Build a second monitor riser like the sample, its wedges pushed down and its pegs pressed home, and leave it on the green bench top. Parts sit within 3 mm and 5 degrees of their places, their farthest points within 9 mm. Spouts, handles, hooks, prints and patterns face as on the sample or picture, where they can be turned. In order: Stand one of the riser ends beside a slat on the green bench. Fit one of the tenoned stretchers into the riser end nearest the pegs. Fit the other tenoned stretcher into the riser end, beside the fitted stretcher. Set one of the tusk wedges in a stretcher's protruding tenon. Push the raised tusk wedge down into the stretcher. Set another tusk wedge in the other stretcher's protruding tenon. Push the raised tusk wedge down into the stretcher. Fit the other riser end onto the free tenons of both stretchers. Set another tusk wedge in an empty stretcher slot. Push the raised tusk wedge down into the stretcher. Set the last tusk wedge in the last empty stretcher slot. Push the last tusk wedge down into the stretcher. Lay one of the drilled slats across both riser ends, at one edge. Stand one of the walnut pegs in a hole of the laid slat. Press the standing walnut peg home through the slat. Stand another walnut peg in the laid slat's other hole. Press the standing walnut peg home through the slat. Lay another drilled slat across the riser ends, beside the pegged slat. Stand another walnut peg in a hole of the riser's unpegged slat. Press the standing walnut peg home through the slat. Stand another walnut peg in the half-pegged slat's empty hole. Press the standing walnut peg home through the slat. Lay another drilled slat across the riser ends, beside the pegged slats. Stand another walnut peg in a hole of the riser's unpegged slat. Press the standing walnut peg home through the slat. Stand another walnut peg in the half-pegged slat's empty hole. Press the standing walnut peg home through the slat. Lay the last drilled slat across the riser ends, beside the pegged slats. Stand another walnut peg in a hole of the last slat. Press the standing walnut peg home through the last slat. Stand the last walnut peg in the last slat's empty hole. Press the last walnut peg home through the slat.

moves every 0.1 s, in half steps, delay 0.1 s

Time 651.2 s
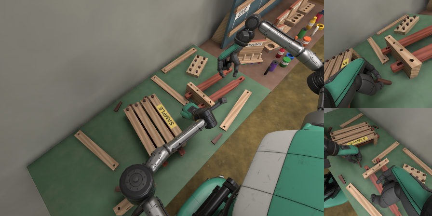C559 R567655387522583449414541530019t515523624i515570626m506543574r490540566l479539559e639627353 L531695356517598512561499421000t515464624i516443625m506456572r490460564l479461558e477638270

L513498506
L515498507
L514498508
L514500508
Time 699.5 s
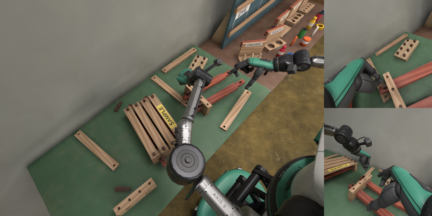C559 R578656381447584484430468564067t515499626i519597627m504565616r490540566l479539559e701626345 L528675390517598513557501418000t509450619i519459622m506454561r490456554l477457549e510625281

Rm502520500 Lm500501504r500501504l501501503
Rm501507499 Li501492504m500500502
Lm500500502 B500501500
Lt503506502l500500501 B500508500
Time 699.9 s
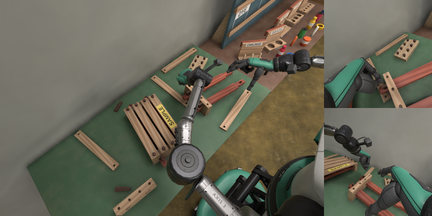C559 R578656381447584484430468564096t515488623i524605624m506606625r490540566l479539559e701626345 L528675390517598513557501418000t509452620i520456623m506456567r490458560l479459554e510625281

Li501494502 B500520500
B501535499
B501547499
Li501495502 B501555500
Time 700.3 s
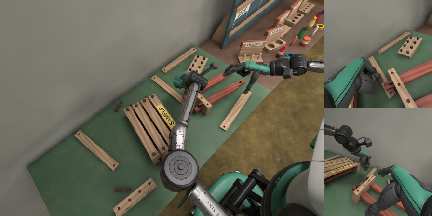C559 R571657375447583484430468564096t515487623i524605624m506606625r490540566l479539559e695626340 L521676384516598512557501418000t509453620i520455623m506456568r490458560l478459555e504625276

B501559500
Lt502504501 B501559499
L502500501 B500554499
B500546500
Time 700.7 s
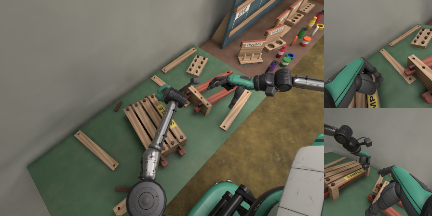C559 R552656357447584485430468564096t515487623i524605624m506606625r490540566l479539559e677626323 L501675366517598513557501418000t510456621i521451625m506456568r490458560l478459555e486625259

Lt502495499i501506498r500501501 B501536500
Lt504480491i504521489 B501523500
Lt506468481i506532478m500500498r500500499l501500499
Lt506473484i508527481m500500497r500499497l501499498
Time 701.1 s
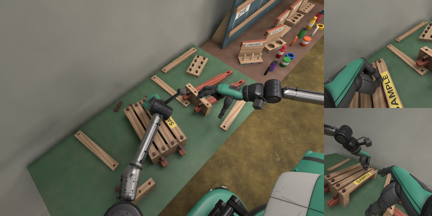C559 R541656347448584485430468564096t515487623i524605624m506606625r490540566l479539559e665626312 L490675356517598513557501418000t508451619i519459622m506456568r490459561l478459555e473625248

Lt505488494i506507495
Lt504500501i500495504m500500497r500499497l500499498
Lt503507504i502485509m500500497l500500498
Lt502520507i501476511m500502508r500502508l500503507
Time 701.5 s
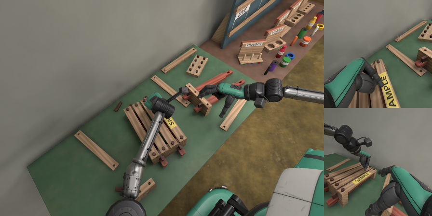C559 R543657348447584485430468564096t515487623i524605624m506606625r490540566l479539559e665626312 L492676358517598513557501418000t509445616i520467617m506454565r490458557l479458552e474625248

Lt501523507
Lt501520505
Lt501511502i499496501
Lt501504501i498501500
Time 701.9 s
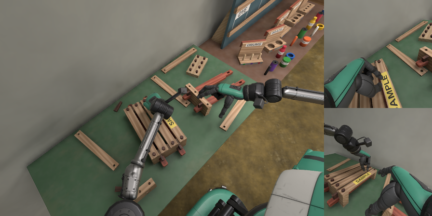C559 R542657348447584485430468564096t515487623i524605624m506606625r490540566l479539559e665626312 L491676357517598513557501418001t510467623i521445627m506457574r490460565l479461559e473625248

Lt502500501
Lt502498500i498502499
Lt502497500
Lt502497500i499501499
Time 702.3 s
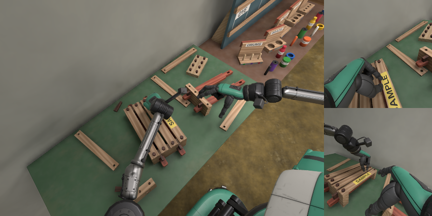C559 R542656348447584485430468564096t515487623i524605624m506606625r490540566l479539559e665626312 L491676357517598513557501418001t512468624i519447626m506457574r490460566l479461560e474625248

Li499501500
Lt501498501
Lt501497501
Lt501497500
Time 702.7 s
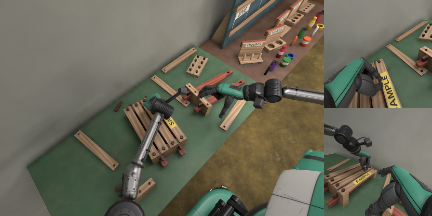C559 R542656348447584485430468564096t515487623i524605624m506606625r490540566l479539559e665626312 L491676357517598513557501418000t514465624i518448626m506457574r490460566l479461560e474625248

Lt501494500i499501500
Lt501495500
Lt500495500
Lt501497499i500503499
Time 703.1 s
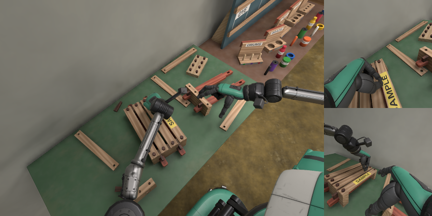C559 R542657348447584485430468564096t515487623i524605624m506606625r490540566l479539559e665626312 L491676357517598513557501418000t515461625i517449626m506457574r490460566l479461560e474625248

Lt501495498i501505498m500500498r500499498l500499498
Li501504499m500500497
Lt501496499i500502500
Lm500500499
Lt500494498i500502499
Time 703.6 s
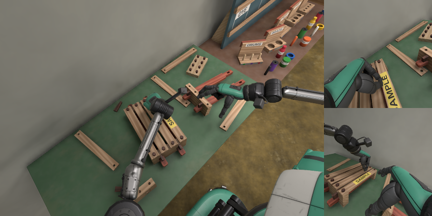C559 R542657348447584485430468564096t515487623i524605624m506606625r490540566l479539559e665626312 L491676357517598513557501418000t514461625i517451625m506457571r490459564l478460558e474625248

Lt501495498r500500499l501500499
Lt501496499i501501500
Lt501496499r499500500l501500500
Lr500500501
Lt500494498i500503499m500500499r500500499
Lm500500498l500500499
Lr500500498l500500498
Lt501496499m500500498r500500498
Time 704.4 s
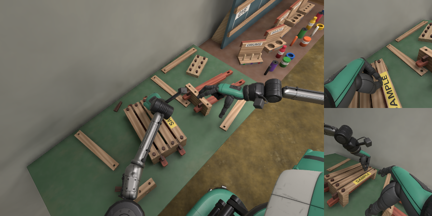C559 R542657348447584485430468564096t515487623i524605624m506606625r490540566l479539559e665626312 L491676357517598513557501418000t514460624i517449626m506456570r490459562l479460557e474625248

hold
hold
Ll500499499
Li501503499
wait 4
Re503508499
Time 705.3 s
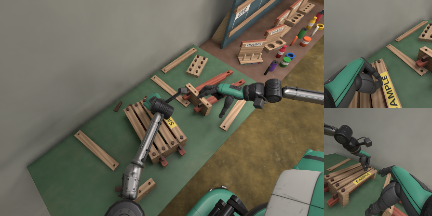C559 R542657348447584485430468564096t515487623i524605624m506606625r490540566l479539559e665626312 L491676357517598513557501418000t514460624i518449626m506456569r490459561l479459555e474625248

Re499516502
Re498526504
hold
Re498524504
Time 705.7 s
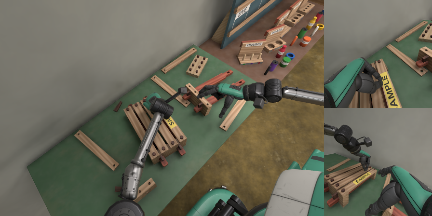C559 R542656348447584485430468564096t515487623i524605624m506606625r490540566l479539559e665629312 L491675357517598513557501418000t514460624i518449626m506456569r490459561l479459555e474625248

hold
Re499524502 Le500498500
Re496526498
Re496526498
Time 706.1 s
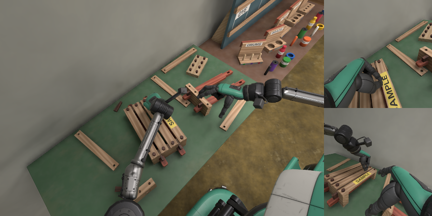C559 R542657348447584485430468564096t515487623i524605624m506606625r490540566l479539559e664634312 L491676357517598513557501418000t514460624i518449626m506456569r490459561l479459555e474625248

Re497522501
Re498524499
Re496530500
Re496526500
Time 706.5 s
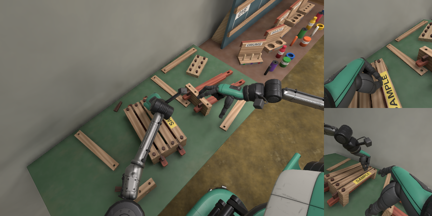C559 R542657348447584485430468564096t515487623i524606624m506606625r490540566l479539559e664640312 L491676357517598513557501418000t514460624i518449626m506456569r490459561l479459555e473625248

Lt500497499
hold
hold
R479500484501502498500t500508501i500494501m500496500 L485494476500504500500
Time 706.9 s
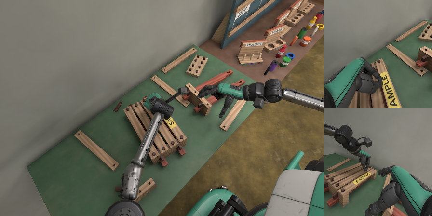C559 R542657348448584485430468564096t515487623i524606624m506606625r490540566l479539559e663643313 L491676357517598513557501418000t514460624i518449626m506456569r490459561l479459555e474625248

R457504470501504494500t500514501i500488501m500490500 L468490449501506503500t501497498
R434508453502504490500t500516501i500486501m500488500 L453488424500508504500
R420510440503504488500t500513500i500489500m500488500 L446486410498512504500
R416512434502506486500t500513500i500489500m500488500 L444486405498512504500e443490402
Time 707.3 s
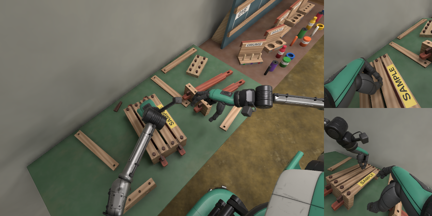C559 R532658341452587487430471565077t515502624i524592626m506596625r490540566l479539559e658636320 L484674345515598512552503415000t514460623i518449626m506456569r490459561l479459555e465624238

R417512435502508486500t500514500i500489500m500488500e395408569 L445486403498512504500e452488397
R420514434502508486500t500507500i500489500m500488500e380406558 L445486403498514504500e460494394
R421514432502506486500t500504500i500496500m500489500e367414543 L443486402498514504500e468500396
R422518430502506486500t500502500i500495500m500495500e358428529 L443486402498512504500e477504395
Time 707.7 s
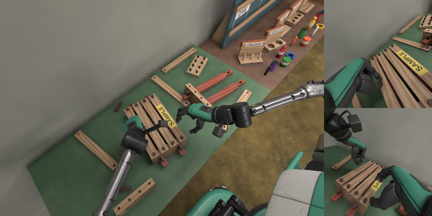C559 R516661329460591491431477568051t515515624i524580626m506583625r490540566l479539559e636617335 L473671327513598511545504411000t514460623i518449625m506456569r490459561l479459555e454622217

R422518430502506486500t500503500m500496500e353440511 L445486403498512504500e486506393
R425516427502506486500t500499500i500499500m500499500e353450496 L445484403498514504500e494504396
R429518424502506486500t500503500i500498500m500497500r500500499l500500499e355462481 L445484403498514504500e502506398
R429520424502506486500t500501500i500499500m500499500r500501500l501500500e359472468 L444484405498512504500e509508401
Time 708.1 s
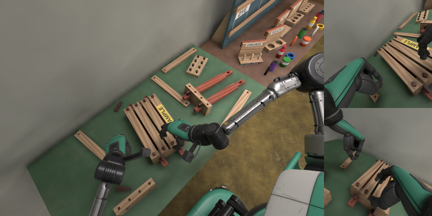C559 R498666312472596494432484572045t515516624i524576626m506576625r490540566l479539559e605603338 L459668304511599510535505407000t514460623i518449625m506456569r490459561l479459555e451623194

R430522422504506486500t500503500i500497500m500499500e366482457 L442484404498512504500
R433524420503506484500t500501500i500499500r500500501l500500501e371494447 L443486402499512502500
R436522419503506484500e381500438 L445486403501512503500
R437524419502506486500i500501500e390508431 L446486406500512504500
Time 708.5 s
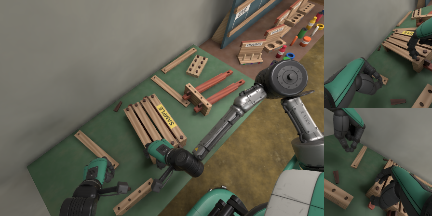C559 R484670297482598497434490574041t515519624i524574626m506575625r490540566l479539559e575599329 L448665285509599509528506404000t514460623i518449625m506456569r490459561l479459555e454626173

R440526418504506486500 L446486406498514504500
R443526417504506486500e407538430 L444484405498514504500
R446526419502506486500e415564436 L444486405498512504500e520504470
R457524430501506487500e431576447 L446486406498512505500
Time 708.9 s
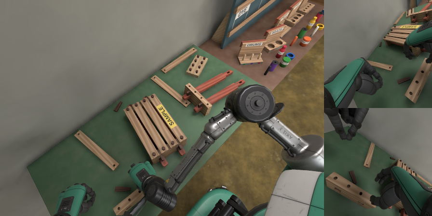C559 R470676277495600500437497578041t515519624i524575626m506575625r490540566l478539560e553603314 L434661262506599508517507402000t514460623i518449625m506456569r490459561l479459555e461628157

R468518449501504492500e451568458 L447486404500512504500
R484508473502502496500e476536476 L447484404500512504500
R495502491 L447486408500512504500
L454486422500512504500
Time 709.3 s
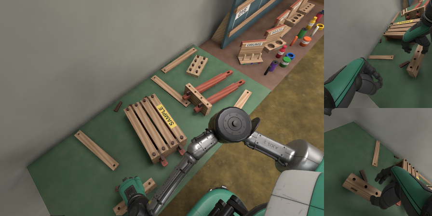C559 R464680268501600501439500580041t515519624i524575626m506575625r490540566l478539560e542616305 L423659243504600508510508401000t514460623i518449625m506456569r490459561l479459555e467630148

L466492439498508504500
R501500503 L482496466
L494498489497502501500
hold
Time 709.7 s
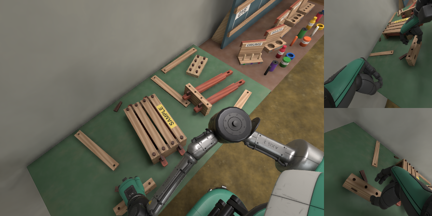C559 R464680268501600501439500580041t515519624i524575626m506575625r490540566l478539560e542616305 L415657230502600508503508400000t514460623i518449625m506456569r490459561l479459555e470630145

hold
hold
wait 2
L502500501
hold
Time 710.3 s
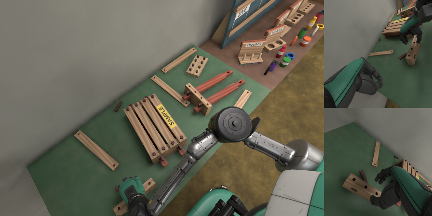C559 R464680268501600501439500579041t515519624i524575626m506575625r490540566l478539560e542616305 L415657230502600507503507400000t514460623i518449625m506456569r490459561l479459555e469630145

hold
hold
R501522498e497526503
R503546499498500499500e495548506
R502554501e495556506
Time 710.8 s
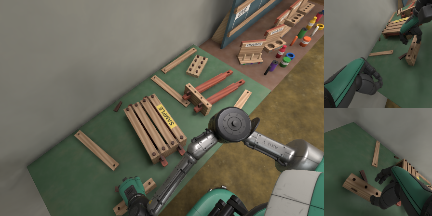C559 R464682268501600501439500579041t515519624i524575626m506575625r490540566l478539560e541618305 L415657230502600507503507400000t514460623i518449625m506456569r490459561l479459555e469630145

R502550501t500503500i500496500m500497500e498554505
R500534500t500505500i500494500m500495500e500542504
R500514500i500494500e501524503
Rt500504500i500494500m500495500e500512500
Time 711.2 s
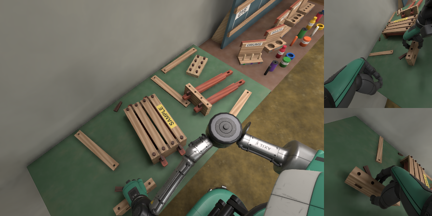C559 R464692268501600500439501579036t515521624i524572626m506572625r490540566l478539560e541629307 L415657230502600507503507400000t514460623i518449625m506456569r490459561l479459555e469630145

Rt500504500i500494500m500495500
R500500500t500504500i500499500m500495500
Rt500504500m500495500
Rt500504499i500495499m500498499
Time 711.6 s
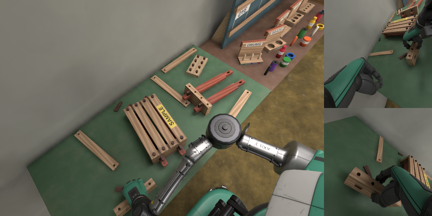C559 R464692268501600500439500579026t515525625i524566626m506566625r490540566l478539560e541631307 L415657230502600507503507400000t514460623i518449625m506456569r490459561l479459555e469630145

Rt501516496i499489497m500493497r500500498l501501498
R503496499t502526491i498485496m499489495r500500497
R501476498t503530489i498485495m499487494l501500497e501502503
R500452500i498484495m499486494r500500497l501500497e502502505
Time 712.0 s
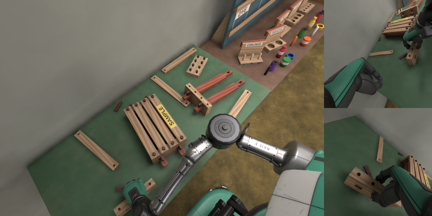C559 R465692268501600500439501579023t515527624i524565625m506565625r490540565l479540558e541631307 L415657230502600507503507400000t514460623i518449625m506456569r490459561l479459555e469630145

R500428500r500500497 L502498501
R500408500r500500497l500500498e502456501
R500398500r500500497l500500498e502446496
R500400500e505436494
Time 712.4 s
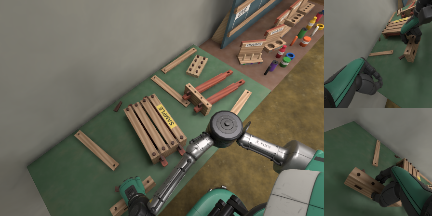C559 R464678268501600500439501579022t515527624i524564626m506565625r490540561l479540555e541627308 L415657230502600507503507400000t514460623i518449625m506456569r490459561l479459555e469630145

R501414498r500501497l500501498e507430490
R501434498e509440491
R502464501e504472495
Ri497483494r499501498l500501498e501492498
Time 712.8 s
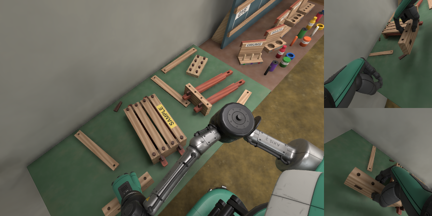C559 R465660267501600500439501579022t515527624i524564626m506565625r490541558l479540553e543614306 L416657230502600507503507400000t514460623i518449625m506456569r490459561l479459555e469630145

hold
R500498500
Rr500502499
B502493500
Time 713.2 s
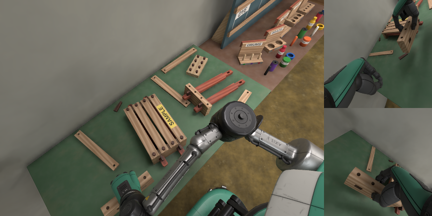C559 R465659268501600500439501579022t515527624i524564626m506565625r490541556l478541551e543613306 L415657230502600507503507400000t514460623i518449625m506456569r490459561l479459555e469630145

B506481500
L504496506500500500500 B510467500
L508494512 B513455500
B516447500
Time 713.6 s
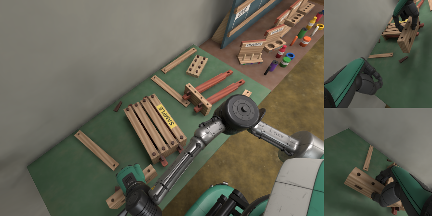C559 R469659276502600501439500579022t515527624i524564626m506565625r490543556l478541551e547613312 L420657238503600508503508400000t514460623i518449625m506456569r490459561l479459555e473630152

B517443500
B517443500
B516445500
B514452499
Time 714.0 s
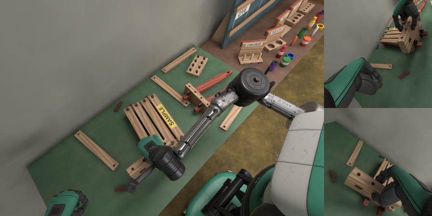C559 R481659297501600500439501579022t515527624i524564626m506565625r490543556l478541551e560613334 L432657259502600507503507400000t514460623i518449625m506456569r490459561l479459555e486630174

B512461499
B509472500
B504485500
hold
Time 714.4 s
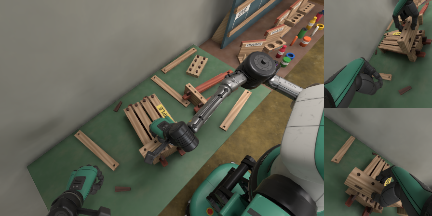C559 R492659314501600499439501579022t515527624i524564626m506565625r490543556l478541551e569613351 L442656277502600507503507400000t514460623i518449625m506456569r490459561l479459555e495630190

hold
hold
hold
hold
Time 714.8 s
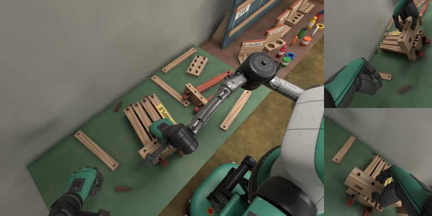C559 R491659312501600500439501579022t515527624i524564626m506565625r490543556l478541551e570613351 L442657275502600508503508400000t514460623i518449625m506456569r490459561l479459555e496630191

hold
hold
Lt500496500
hold
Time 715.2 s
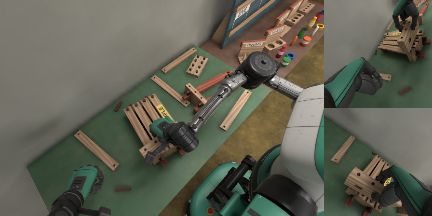C559 R491659313501600500439501580022t515527624i524564626m506565625r490543556l478541551e570613351 L442657276502600507503507400000t514460623i518449625m506456569r490459561l479459555e496630191

hold
R512498512500496500500 L513502515501498498500t501501500i500498500l500501501
R531496529500490500500 L528506535501494494500t500519502i498479503m500500503r500500502l500501502
R550496551500482500500 L547512556502492490500t500537501i498462502m500500505r500501505l501502503
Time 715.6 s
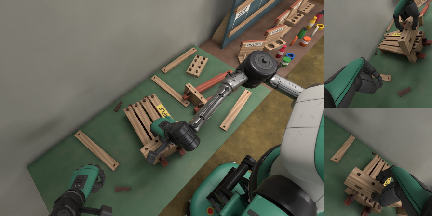C559 R492659314501600500438501579022t515527624i524564626m506565625r490543556l478541551e571613353 L443657277503600508503508400000t514460624i518448626m506456569r490459561l479460555e496630191

R566496567500476500500 L563516574502490486500t500538499i498461499m500500505l501501503
R574496575500474500500e589502590 L570518584503488484500i499474497m500500502r500500502l500500502
R576498576500474500500e600504584 L570518584505488485500t500511498i499489497m500500501r500500501
R574498575500474500500e607508574 L569518581505488485500i500497499l500500501
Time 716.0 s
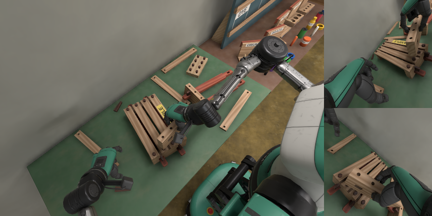C559 R507658329501600501425500566022t515527624i524564626m506565625r490543556l478541551e585613370 L458661294513599510513508401053t515500624i515406626m506457574r490460565l479461558e494630193

R575498573500474500500 L569518581505488485500
R574500575500474500500 L569520581503488484500
R575502577501474498500 L570520584503488484500t501499500i500501500
R575502577501474498500 L570518584505488485500
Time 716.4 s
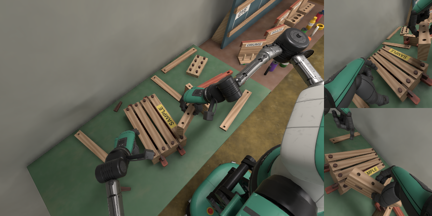C559 R523659345500600501413500550022t515527624i524564626m506565625r490543556l478541551e610617384 L473665312524596514523508403056t514502624i515405625m506457574r490460566l479461559e489629200

R574502575500474500500e629524516 L569518581505486485500
R574504575500474500500e628520503 L569518581505486485500e473494560
R574504575501474498500e623520489 L569520581503488484500e471490564
R576506576501474498500 L569518581505488485500
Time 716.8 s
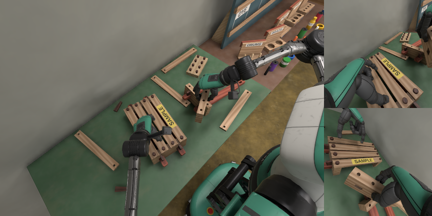C559 R540660362500600501405500531022t515527624i524564626m506565625r490543556l478541551e638623388 L489669330534592519533508406054t515500624i515406625m506457574r490460566l479461559e483629211

R574510575500474500500 L569522581505486485500
R574510575500474500500 L569520581503486484500
R574512575501474498500 L568518583503486484500
R574514575501474498500 L568518583505486485500e491506588
